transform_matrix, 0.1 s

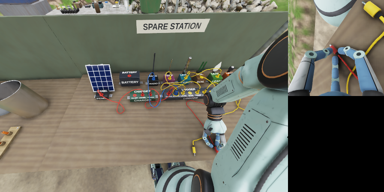R 123 -174 16, -71 -10 -70, 69 10 -72, 18, tips 0 -18 147, 15 6 146, -15 6 146. Base. Head -3 54. Camera 57 207 582, 58 -3 -81, -5 -100 0
matrix: -0.136 0.692 -0.709 0.123 0.991 0.096 -0.097 -0.174 0.001 -0.716 -0.698 0.016; gripper: 0.018; thumb: 0.000 -0.018 0.147; index: 0.015 0.006 0.146; middle: -0.015 0.006 0.146
base: 0.000 0.000 0.000
head: -0.050 0.949

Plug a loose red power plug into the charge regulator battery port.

matrix: -0.136 0.693 -0.709 0.122 0.991 0.095 -0.097 -0.174 0.000 -0.715 -0.699 0.012; gripper: 0.022; thumb: 0.000 -0.018 0.146; index: 0.016 0.011 0.147; middle: -0.016 0.011 0.147
head: -0.052 0.947
